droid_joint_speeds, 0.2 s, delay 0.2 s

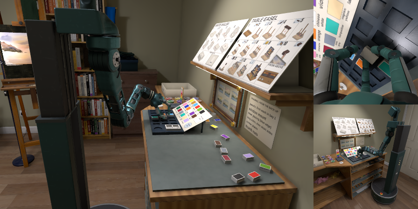R joints -66 16 102 -59 -80 -122, 405 351 872, 47 5 -88, -88 4 -47, 34, tips 0 -29 153, 20 12 153, -20 11 153. Torso joints 635. Base. Camera 186 -849 1361, 13 94 -32, 99 -13 3

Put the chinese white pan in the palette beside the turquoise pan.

[0.10, 0.06, 0.01, 0.24, -0.07, -0.13, 0.87, 0.000, 0.000, 0.000, 0.000, 0.000, 0.000, 0.000, 0.000, 0.000, 0.000, 0.000, 0.000, 0.00]
